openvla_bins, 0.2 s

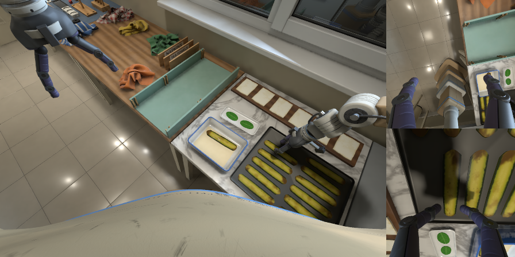R 382 75 665, -12 38 92, -70 63 -35, 36, tips 0 -27 146, 0 26 147. L -270 -124 377, 0 50 87, 79 -53 31, 126, tips 0 75 146, 0 -74 147. Base. Head 0 60. Camera 663, 0 -50 -87

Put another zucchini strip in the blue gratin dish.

128 129 130 128 128 128 73 128 128 128 128 128 128 128 128 128 128 128 128 255 128 128 128 128 128 128 128 128 128 128 128
